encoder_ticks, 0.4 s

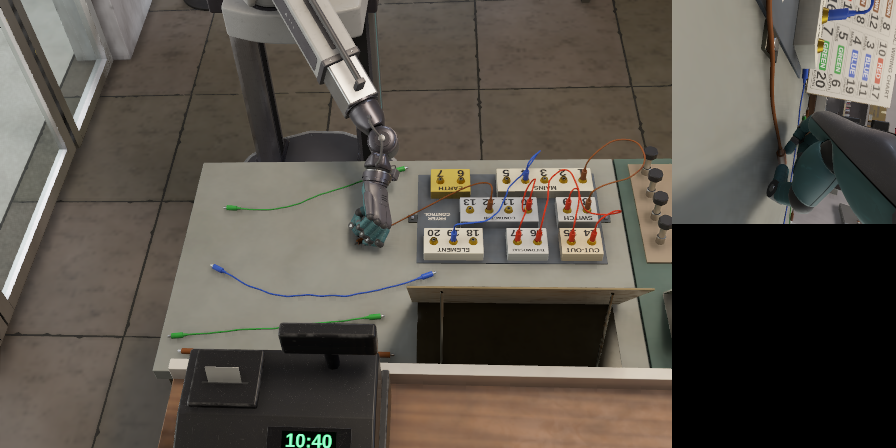R joints -37 64 85 -73 -40 32, 631 254 2, 46 -62 -64, 80 60 0, 3, tips 17 31 103, 18 63 104, 6 36 85, -9 31 77, -18 32 70. Torso joints 696. Base. Camera 1809 494 1484, -63 -15 -76, -13 99 -9
1632,2773,85,1223,1593,2408,3,17,31,103,18,63,104,6,36,85,-9,31,77,-18,32,70,696,0,0,2048

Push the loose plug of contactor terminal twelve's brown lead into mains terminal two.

1633,2768,87,1216,1599,2416,8,17,28,104,18,66,105,6,37,87,-9,31,78,-18,33,71,696,0,0,2048
